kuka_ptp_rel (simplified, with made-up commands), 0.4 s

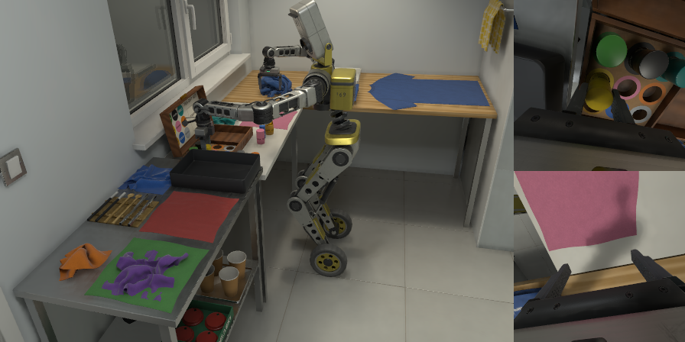R joints 96 72 -88 114 95 -96 -48, 386 -320 142, 0 0 -100, 100 0 0, 110. L joints 84 57 -82 68 86 -91 11, 513 430 84, 0 0 -100, 0 -100 0, 41. Torso joints 351. Base. Camera -242 2148 959, 25 -84 -48, -96 -26 -5

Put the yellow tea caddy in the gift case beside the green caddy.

L: PTP_REL {A1 -1.08, A2 -0.09, A3 -0.05, A4 -0.16, A5 -0.19, A6 1.12, A7 -0.07}
L: GRIP(31.9)
